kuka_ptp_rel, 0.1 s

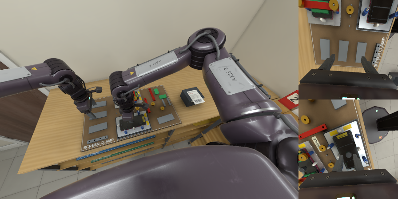R joints 100 10 -110 104 -70 5 107, 399 10 94, 1 0 -100, -97 26 -1, 31. L joints 110 40 -122 100 -69 12 58, 496 212 119, 0 -1 -100, -100 0 0, 83. Torso joints 774. Base. Camera 127 -18 626, 57 -16 -81, -27 -96 0

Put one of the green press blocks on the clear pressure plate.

R: PTP_REL {A1 0.43, A2 1.69, A3 -0.27, A4 0.07, A5 -0.23, A6 0.51, A7 1.66}
R: GRIP(68.0)
L: PTP_REL {A1 0.02, A2 -0.04, A3 0.01, A4 -0.05, A5 -0.03, A6 0.05, A7 -0.01}
